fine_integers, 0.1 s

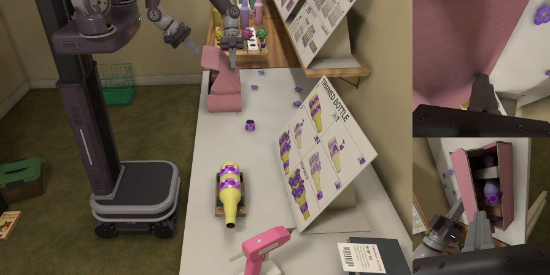R 387 -6 223, 67 2 -74, -74 -2 -67, 0. L 541 9 146, 2 -54 -84, 100 3 0, 0. Base. Camera 529 -1417 777, -7 82 -57, 100 5 -5
38720,-570,22288,-18184,17611,-6789,0,54070,885,14577,18638,19242,-5392,0,0,0,0

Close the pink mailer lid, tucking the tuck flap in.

38752,-571,22342,-18233,17593,-6861,0,53910,932,14279,18655,19322,-5409,0,-15,12,0
